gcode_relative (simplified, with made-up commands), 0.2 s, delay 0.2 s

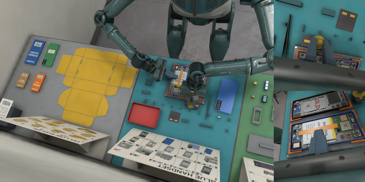R 367 -61 31, 4 83 -55, 100 -5 1, 0. L 494 43 45, 40 -3 -92, -4 -100 2, 14. Base. Camera 830 98 1178, -28 -27 -92, -24 95 -20

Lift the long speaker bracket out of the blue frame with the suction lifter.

T1 G91 G1 X0.0 Y0.0 Z0.0 A0.0 B0.0 C0.0 S0.4
T2 G91 G1 X0.0 Y-0.4 Z-3.7 A0.0 B0.0 C0.0 S0.0
